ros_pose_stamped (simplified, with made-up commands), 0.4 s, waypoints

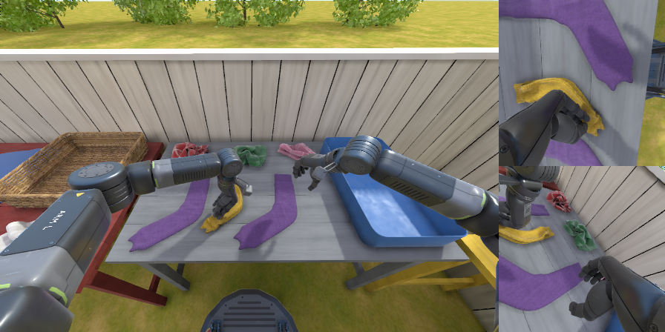R 469 -194 932, 0 0 -100, 87 50 0, 50, tips 15 14 125, 21 80 125, 4 79 125, -13 80 122, -27 82 109. L 397 116 825, -49 60 -63, -41 48 78, 0, tips 13 -41 123, 23 -54 127, 2 -54 127, -13 -54 122, -28 -55 110. Base. Head 0 43. Camera 95 -2 1386, 70 0 -71, 0 -100 0
right_pose: {position: {x: 0.4690, y: -0.1941, z: 0.9318}, orientation: {x: -0.502, y: -0.865, z: -0.002, w: 0.001}}
right_gripper: {position: 0.0503}
right_thumb: {thumb_x: 0.0152, thumb_y: 0.0141, thumb_z: 0.1245}
right_index: {index_x: 0.0209, index_y: 0.0797, index_z: 0.1254}
right_middle: {middle_x: 0.0043, middle_y: 0.0791, middle_z: 0.1255}
right_ring: {ring_x: -0.0127, ring_y: 0.0801, ring_z: 0.1217}
right_little: {little_x: -0.0273, little_y: 0.0820, little_z: 0.1095}
left_pose: {position: {x: 0.3968, y: 0.1164, z: 0.8248}, orientation: {x: 0.308, y: -0.849, z: -0.404, w: 0.144}}
left_gripper: {position: 0.0000}
left_thumb: {thumb_x: 0.0131, thumb_y: -0.0412, thumb_z: 0.1226}
left_index: {index_x: 0.0230, index_y: -0.0535, index_z: 0.1266}
left_middle: {middle_x: 0.0020, middle_y: -0.0542, middle_z: 0.1268}
left_ring: {ring_x: -0.0127, ring_y: -0.0539, ring_z: 0.1221}
left_little: {little_x: -0.0283, little_y: -0.0554, little_z: 0.1098}
base: {forward: 0.0000, left: 0.0000, turn_left: 0.000}
head: {pan: -0.001, tilt: 0.751}

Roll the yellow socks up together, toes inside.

right_pose: {position: {x: 0.4687, y: -0.1936, z: 0.9320}, orientation: {x: -0.502, y: -0.865, z: -0.001, w: 0.000}}
right_gripper: {position: 0.0504}
right_thumb: {thumb_x: 0.0151, thumb_y: 0.0143, thumb_z: 0.1245}
right_middle: {middle_x: 0.0043, middle_y: 0.0789, middle_z: 0.1255}
right_little: {little_x: -0.0272, little_y: 0.0822, little_z: 0.1094}
left_pose: {position: {x: 0.3921, y: 0.1245, z: 0.8289}, orientation: {x: 0.322, y: -0.891, z: -0.302, w: 0.108}}
left_gripper: {position: 0.0447}
left_thumb: {thumb_x: 0.0141, thumb_y: -0.0172, thumb_z: 0.1239}
left_index: {index_x: 0.0224, index_y: -0.0751, index_z: 0.1261}
left_middle: {middle_x: 0.0020, middle_y: -0.0762, middle_z: 0.1268}
left_ring: {ring_x: -0.0127, ring_y: -0.0729, ring_z: 0.1221}
left_little: {little_x: -0.0279, little_y: -0.0771, little_z: 0.1093}
base: {forward: 0.0001, left: 0.0000, turn_left: 0.000}
